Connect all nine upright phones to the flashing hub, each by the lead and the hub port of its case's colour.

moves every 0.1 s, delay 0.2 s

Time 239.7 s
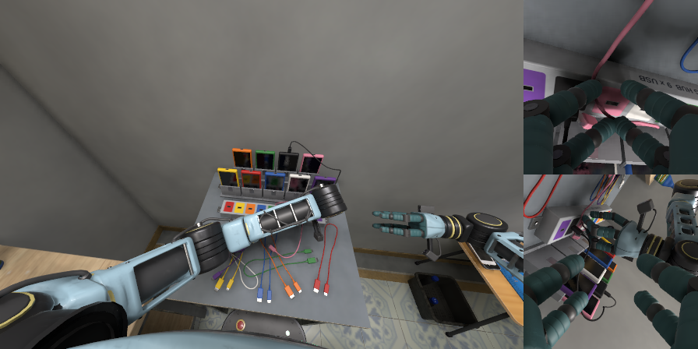C548 R588617311405521522471422445042t519471631i519529631m481529631r481471631e624575231 L533640329486593535403494477014t519516631i519485631m481498629r481510631e468599286

hold
hold
hold
hold
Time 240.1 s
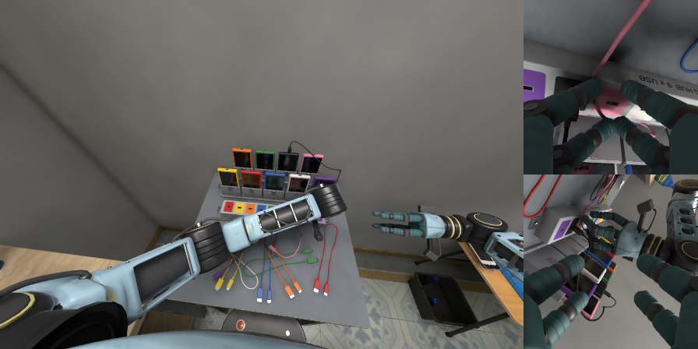C548 R588617311405521522471422445042t519471631i519529631m481529631r481471631e624575231 L533640329486593535403494477014t519516631i519485631m481498629r481510631e468599286

hold
hold
hold
hold
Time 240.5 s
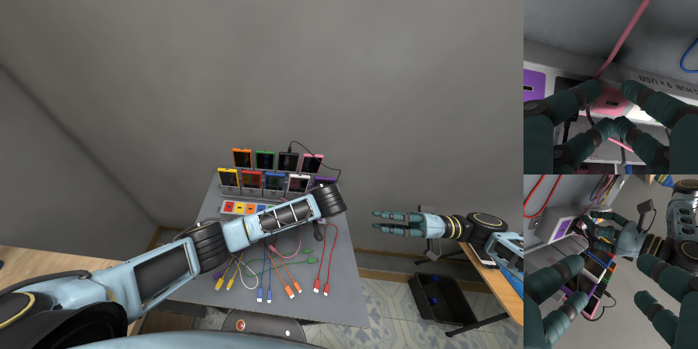C548 R588617311405521522471422445042t519471631i519529631m481529631r481471631e624575231 L533640329486593535403494477014t519516631i519485631m481498629r481510631e468599286

hold
hold
hold
hold
